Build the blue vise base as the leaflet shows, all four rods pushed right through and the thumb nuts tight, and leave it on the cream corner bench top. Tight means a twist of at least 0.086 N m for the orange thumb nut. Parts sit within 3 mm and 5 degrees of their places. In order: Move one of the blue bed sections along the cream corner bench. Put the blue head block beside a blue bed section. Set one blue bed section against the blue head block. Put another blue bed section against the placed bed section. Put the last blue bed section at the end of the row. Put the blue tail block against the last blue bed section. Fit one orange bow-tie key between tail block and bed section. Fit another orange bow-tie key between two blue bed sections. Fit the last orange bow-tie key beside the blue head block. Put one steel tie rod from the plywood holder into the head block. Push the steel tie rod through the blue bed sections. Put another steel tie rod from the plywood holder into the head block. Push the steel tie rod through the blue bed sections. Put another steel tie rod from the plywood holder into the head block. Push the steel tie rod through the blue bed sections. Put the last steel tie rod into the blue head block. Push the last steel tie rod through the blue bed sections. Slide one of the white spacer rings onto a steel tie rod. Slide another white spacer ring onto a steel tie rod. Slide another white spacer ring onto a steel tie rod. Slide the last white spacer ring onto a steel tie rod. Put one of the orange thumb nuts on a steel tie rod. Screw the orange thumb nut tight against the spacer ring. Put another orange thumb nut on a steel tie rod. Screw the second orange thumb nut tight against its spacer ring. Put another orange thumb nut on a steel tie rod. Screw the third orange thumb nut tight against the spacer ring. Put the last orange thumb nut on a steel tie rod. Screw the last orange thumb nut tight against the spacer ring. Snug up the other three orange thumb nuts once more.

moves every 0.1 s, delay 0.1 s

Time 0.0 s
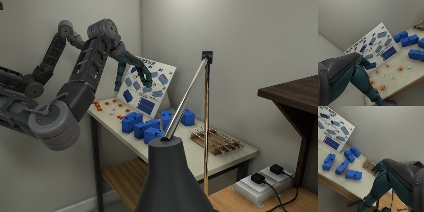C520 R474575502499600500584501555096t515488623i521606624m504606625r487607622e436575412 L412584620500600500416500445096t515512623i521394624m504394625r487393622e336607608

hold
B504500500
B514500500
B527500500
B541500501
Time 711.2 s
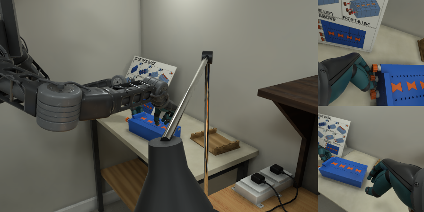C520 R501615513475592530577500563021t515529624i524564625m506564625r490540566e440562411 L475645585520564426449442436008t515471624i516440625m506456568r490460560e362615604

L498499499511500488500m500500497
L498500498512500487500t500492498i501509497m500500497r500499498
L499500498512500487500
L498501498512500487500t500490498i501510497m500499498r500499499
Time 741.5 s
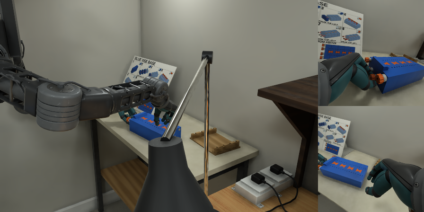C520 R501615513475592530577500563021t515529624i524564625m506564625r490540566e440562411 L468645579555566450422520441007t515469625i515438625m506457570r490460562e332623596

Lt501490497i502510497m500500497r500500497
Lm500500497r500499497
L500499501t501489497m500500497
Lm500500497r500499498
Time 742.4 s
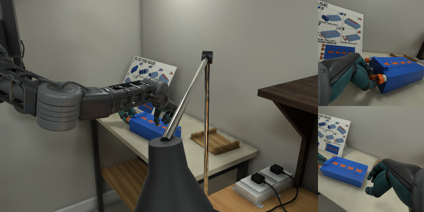C520 R501615513475592530577500563021t515529624i524564625m506564625r490540566e440562411 L468644579555566450422520441009t515470625i516438626m507456563r490458556e332623596

L498500499509501489500t501487497i501511497r500499500
L498500499510500489500
L499500499510499488500i502512496
L499500499510500488500i502513496
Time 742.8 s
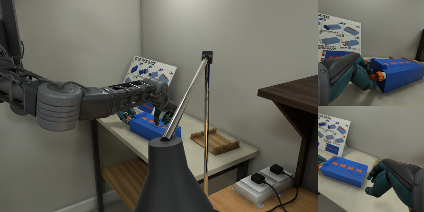C520 R501615513475592530577500563021t515529624i524564625m506564625r490540566e440562411 L468644579564564457426537444008t515470625i515438626m507455563r489457556e329624592

L499500499510500488500t500487497i502514496
L500501499510500488500t500487496
L500501499508500491500
Li502515495
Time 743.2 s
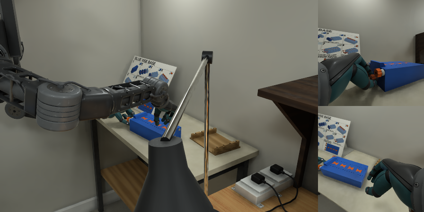C520 R501615513475592530577500563021t515529624i524564625m506564625r490540566e440562411 L468644579576557468435559452007t517468624i515438626m507455563r489457556e326626583

Lt499486496i503518494
L500499500500500499500t498485495i503520493
Lt499482494i504522492
Li504523491
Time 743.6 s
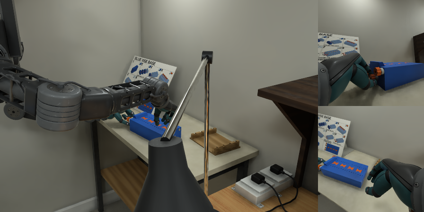C520 R501615513475592530577500563021t515529624i524564625m506564625r490540566e440562411 L468644579577556468436561453006t517468624i515438626m507455563r489457556e326626583

Lt499491497i502512496
Lt500501500i500499500
Lt500502500i500498500
Lt500504500i500496500
Lt500504500i499496500
hold
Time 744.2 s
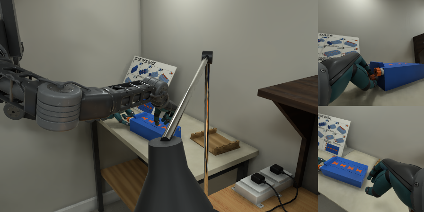C520 R501615513475592530577500563021t515529624i524564625m506564625r490540566e440562411 L468644579577555468437562453011t517471624i515435626m507455563r489457556e326626583

L500501500t499500500i500498500m500501504r500502504
Lt499500500i500500499r501503506
Lm500502505r501503507
Lt499500500m500500506r500501505
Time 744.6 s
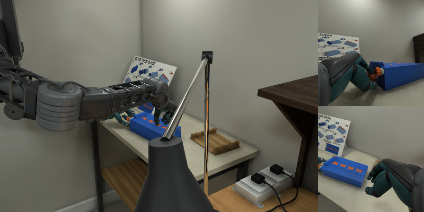C520 R501615513475592530577500563021t515529624i524564625m506564625r490540566e440562411 L468644579577555468437562453014t516473624i515432626m507456566r490459559e326626583

Li500501500r500500504
Lm500499504
hold
Lm499500502
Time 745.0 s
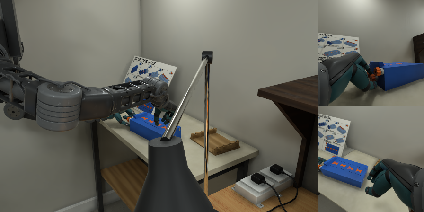C520 R501615513475592530577500563021t515529624i524564625m506564625r490540566e440562411 L468644579577555468437562453013t515473624i515433625m507457572r490460566e326626583

hold
L500501500m500500501
hold
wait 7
L502499500498500508500
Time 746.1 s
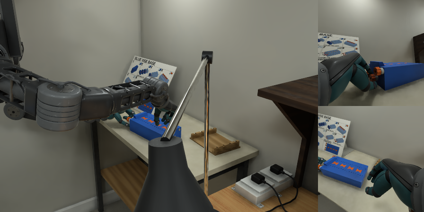C520 R501615513475592530577500563021t515529624i524564625m506564625r490540566e440562411 L468645579577555468437562453013t515473624i515433625m507457574r490460566e326626583

L503498501495500517500
L503496502494500520500e511495528
L502497501494499519500t500495500i501505500e513495525
L501499499496500512500
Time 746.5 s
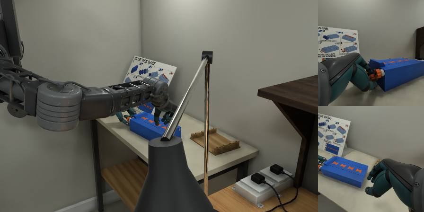C520 R501615513475592530577500563021t515529624i524564625m506564625r490540566e440562411 L468644579565567465426546450013t515473624i515433625m507457574r490460566e329625590

L500500499499500504500t500495500i501505500
L500500500t500499500i500502500
Lt501490497i501510497m500500499r500500499
Lt502481493i503520492m500500497r500500497
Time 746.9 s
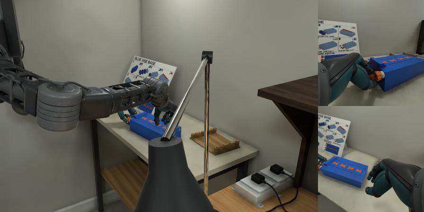C520 R501615513475592530577500563021t515529624i524564625m506564625r490540566e440562411 L468644579558572463422536448009t515470625i516436626m507457574r490460566e331624594

L500500500501500499500t503475490i504525489
Li504524490m500500497r500500497
Lt503475491m500500497r500500497
Lm500500497
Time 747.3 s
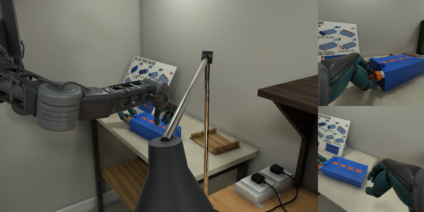C520 R501615513475592530577500563021t515529624i524564625m506564625r490540566e440562411 L468644579559572464423538449006t515469624i517439625m507457570r490460562e331624593

Lm500500497r500500497
hold
Lm500500497r500499497
L500499499
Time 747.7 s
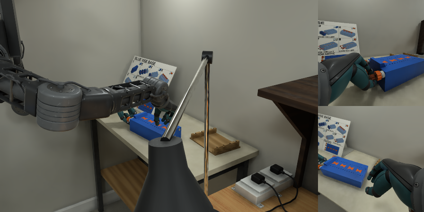C520 R501615513475592530577500563021t515529624i524564625m506564625r490540566e440562411 L468644579559572464423537449006t516469624i518439625m507457567r490460559e331624593

hold
Lm500499498r500499499
hold
hold
L500499499503501496500m500499499r499499499
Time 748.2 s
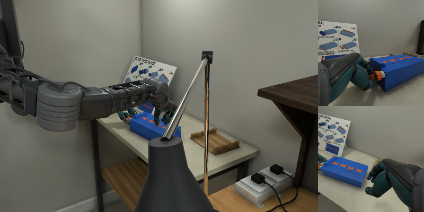C520 R501615513475592530577500563021t515529624i524564625m506564625r490540566e440562411 L468644579559572464423537449007t516469624i518439625m507456563r490458556e331624593

L499499498506501493500
L499499498508500491500
L499499498508500491500
L500499499507500492500
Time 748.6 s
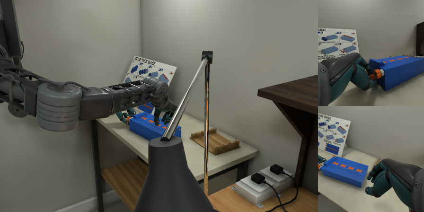C520 R501615513475592530577500563021t515529624i524564625m506564625r490540566e440562411 L468644579566569470427549453007t517469624i517439625m507455562r489457555e329625589

L500499500506500492500
L500499500505500494500
L500499499503500496500
L501499500502500497500
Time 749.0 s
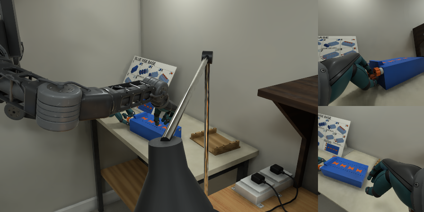C520 R501615513475592530577500563021t515529624i524564625m506564625r490540566e440562411 L468644579572565476432559457007t517468624i517439625m507455562r489457555e327626583

L500499500502500497500
L500499500502500497500
L500499499502500498500
L500499500503500498500
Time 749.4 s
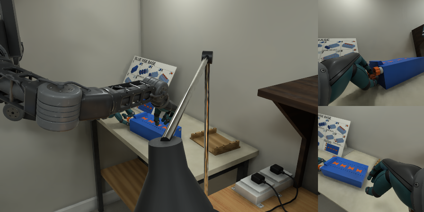C520 R501615513475592530577500563021t515529624i524564625m506564625r490540566e440562411 L468644579575563477434563458007t517468624i517439625m507455562r489457555e326627580

L500499500503501497500
L500499500502501497500
L500499500502500497500
L500499500502500497500
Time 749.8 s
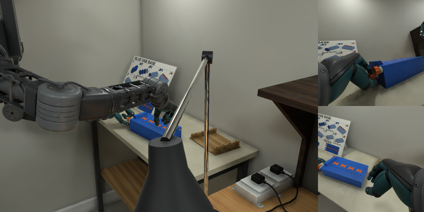C520 R501615513475592530577500563021t515529624i524564625m506564625r490540566e440562411 L468644579577561479437567461007t518468624i517439625m507455562r489457555e326627578

L500499499502500497500
hold
hold
hold
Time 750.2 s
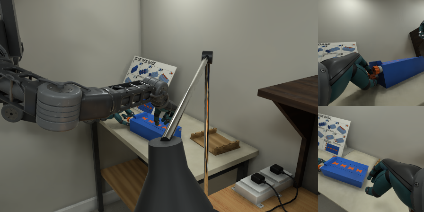C520 R501615513475592530577500563021t515529624i524564625m506564625r490540566e440562411 L468644578578559480438569462007t518468624i517439625m507455562r489457555e326627577

hold
L501499500
L501498501
Lt499476491
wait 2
Lt499488496i501513496
Lt501500500i500501500
Lt500502500i500498500
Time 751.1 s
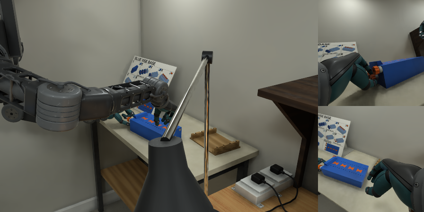C520 R501615513475592530577500563021t515529624i524564625m506564625r490540566e440562411 L468644579578559480438569462008t518469624i517438625m507455562r489457555e326627577

Lt500503500i500496500
hold
Li500498500
hold
hold
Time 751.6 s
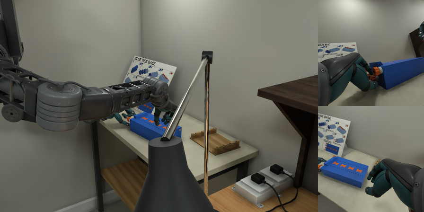C520 R501615513475592530577500563021t515529624i524564625m506564625r490540566e440562411 L468644579578559480439569462014t517473624i517435625m507455562r489457555e326627577

L500501500
hold
Lm500501502r500501502
Lt499500500i499499500m500502507r500501505
Lt498500500m500502507r500501506
L500501500i498499500m500501507r501501505
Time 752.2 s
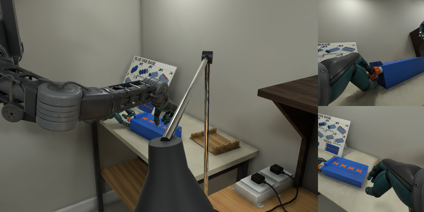C520 R501615513475592530577500563021t515529624i524564625m506564625r490540566e440562411 L468644579578559480438569462013t517473624i516434625m507457567r489458559e326627577

Lm500500502r501501505
Lm500500502
Lm500500502r500501503
hold
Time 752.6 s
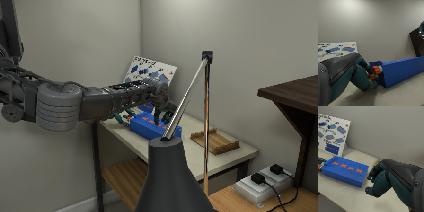C520 R501615513475592530577500563021t515529624i524564625m506564625r490540566e440562411 L468644579578559480438569462013t516473624i515433625m507457573r490460566e326627577

Lm499499502
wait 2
Lm500500501
hold
Rt500494500i500506500m500506500 Lt499501500i500499500
R499498498t500485500i500515500m500515500
R497495496 L500500499500500501500
R497494494 L498500502499500502500t500501500
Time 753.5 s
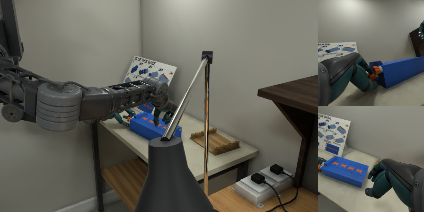C520 R501615513475592530577500563034t515523624i524571625m506571625r490540566e440562411 L468644579578559480438569462014t515474624i515432625m506457574r490460566e326627577

R497494494 L495499505498500502500
R497494495 L493499507498500502500
R496494495 L494498507498499502500t500502500i500499500
R496494494 L497489506492493501500
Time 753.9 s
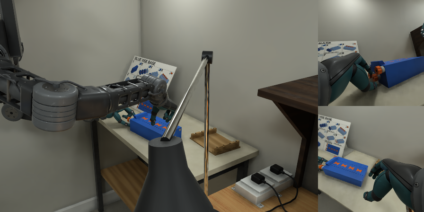C520 R500613511475592530577500563050t515514624i524579625m506579625r490540566e438560408 L466644580577561479436567461015t515474624i515432626m506457574r490460566e324627580

R497494494 L500481506486487501500t500501500
R498496495 L502477505482483501500
L502477506482482502500t500504500i499495500e512498447
L503481508482487509500t500510500i499489500e513500487
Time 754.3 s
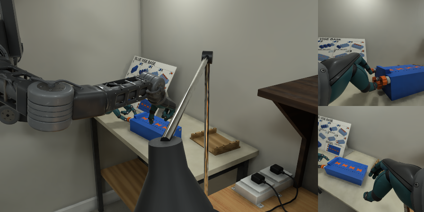C520 R498610508475592530577500563050t515514624i524579625m506579625r490540566e437559406 L466637583579559481443556440017t515476624i515431626m506457574r490460566e325627567

L504487509482494517500i500491500e516503533
L505490511482498521500e522502554
L504491510482498522500e528498555
L504492508482498522500e533494551
